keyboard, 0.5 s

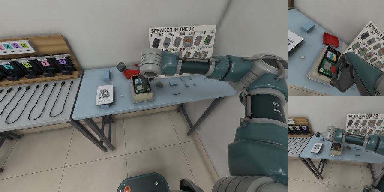R 3 390 398, -1 100 -2, -4 2 100, 9, tips 18 30 106, 18 64 108, 7 44 74, -10 41 66, -22 39 60. Base. Camera 490, 0 77 64, 100 0 0

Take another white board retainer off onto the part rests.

> d18 f10 s1 e3
